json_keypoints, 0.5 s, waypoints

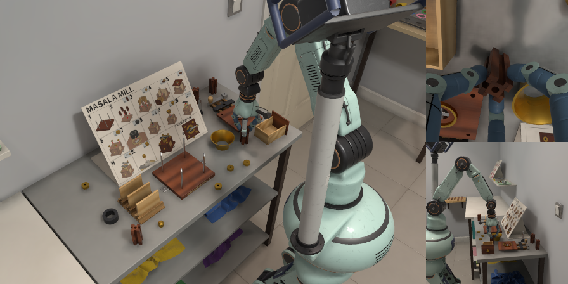R 389 -68 67, 0 -1 -100, 41 91 -1, 26, tips 0 -20 147, 19 10 147, -19 10 147. Base. Camera -310 814 1049, 51 -52 -68, -70 -71 2
{"arm": {"points": [389.2, -67.2, 187.2, 379.5, -88.9, 67.4, 398.3, -46.9, 67.1], "thumb": [0.0, -20.0, 146.7], "index": [18.6, 10.1, 146.6], "middle": [-19.4, 10.3, 146.7]}, "base": [0.0, 0.0, 0.000]}

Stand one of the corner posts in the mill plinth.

{"arm": {"points": [387.6, -44.6, 293.2, 382.9, -59.9, 173.3, 391.9, -30.2, 173.2], "thumb": [0.0, -17.0, 145.1], "index": [12.4, 7.3, 144.3], "middle": [-11.7, 7.1, 143.9]}}
